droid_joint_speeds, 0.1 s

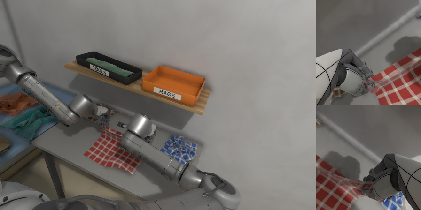R joints 50 47 -68 117 25 -80 81, 628 -136 108, 2 0 -100, 100 0 2, 0, tips 17 43 135, 27 54 136, 6 52 135, -11 52 131. L joints 77 48 -104 116 29 -66 109, 629 102 95, 2 0 -100, -100 0 -2, 0, tips 18 -45 133, 26 -59 135, 6 -59 136, -11 -53 132. Torso joints 762. Base. Camera 62 -352 752, 78 25 -57, 38 -91 13

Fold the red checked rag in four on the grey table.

[-0.05, 0.00, 0.00, -0.01, -0.09, 0.06, 0.03, 1.00, 0.000, 0.000, 0.000, 0.000, 0.000, 0.000, 0.000, 0.000, 0.000, 0.000, 0.000, 0.000, -0.06, 0.02, 0.00, 0.00, -0.12, 0.03, 0.03, 1.00, 0.000, 0.000, 0.000, 0.000, 0.000, 0.000, 0.000, 0.000, 0.000, 0.000, 0.000, 0.000, 0.000, 0.000, 0.000, 0.00]
